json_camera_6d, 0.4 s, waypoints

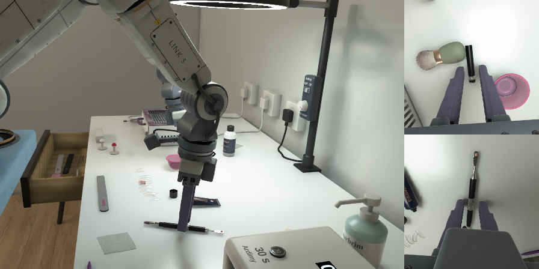R -34 167 669, -15 94 31, -15 29 -95, 23. L -43 56 1010, 16 94 31, 7 30 -95, 23. Camera 1136, 5 -95 -30
{"right": {"position": [-0.034, 0.167, 0.669], "rotation": [0.977, 0.191, -0.094, -0.147, 0.288, -0.946], "gripper": 0.023}, "left": {"position": [-0.043, 0.056, 1.010], "rotation": [0.985, -0.172, 0.013, 0.066, 0.303, -0.951], "gripper": 0.023}}

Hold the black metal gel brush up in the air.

{"right": {"position": [-0.036, 0.176, 0.672], "rotation": [0.977, 0.192, -0.095, -0.148, 0.288, -0.946], "gripper": 0.023}, "left": {"position": [-0.042, 0.066, 1.012], "rotation": [0.984, -0.175, 0.021, 0.074, 0.304, -0.950], "gripper": 0.023}}
